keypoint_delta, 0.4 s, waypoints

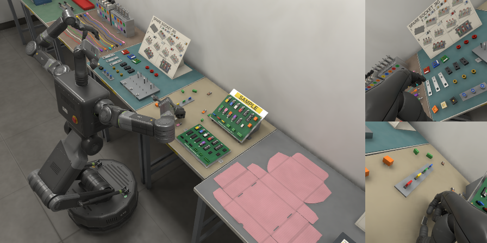R 24 1339 1366, 0 100 0, 65 0 76, 14, tips 18 27 106, 17 68 108, 6 44 75, -10 40 66, -21 39 60. L -551 1109 1836, 0 100 0, -70 0 -71, 96, tips 15 12 123, 21 -106 124, 4 -106 125, -13 -107 122, -28 -104 102. Base. Camera 1346, 3 70 71, 100 -5 0

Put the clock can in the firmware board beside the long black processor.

R500505500503499504497499497t500500501i500500500m500500500r500500500l500500500 L500500500 B500500500
